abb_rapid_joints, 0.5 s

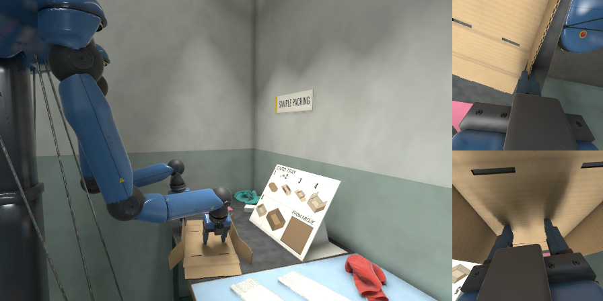R joints -16 10 79 28 -78 109, 491 8 20, 5 50 -86, -99 11 0, 60. L joints -3 -7 110 0 -97 -93, 412 199 55, 10 0 -99, -99 10 -10, 2. Torso joints 742. Base. Camera 155 -943 462, 38 92 -10, 93 -38 -1
T_ROB_R: MoveAbsJ [-15.7,9.7,79.4,28.4,-78.4,108.8], vmax, fine, tool0;
T_ROB_R: g_MoveTo 60.4;
T_ROB_L: MoveAbsJ [-3.0,-7.1,110.0,-0.2,-96.9,-93.1], vmax, fine, tool0;
T_ROB_L: g_MoveTo 2.3;
Set_torso [742.2];
Set_base [0.0,0.0,0.0];

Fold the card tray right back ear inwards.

T_ROB_R: MoveAbsJ [-15.9,9.8,78.8,28.4,-77.8,108.6], vmax, fine, tool0;
T_ROB_R: g_MoveTo 60.3;
T_ROB_L: MoveAbsJ [-5.4,-9.9,112.5,0.1,-97.3,-90.9], vmax, fine, tool0;
T_ROB_L: g_MoveTo 2.7;
Set_base [0.0,-0.3,0.0];
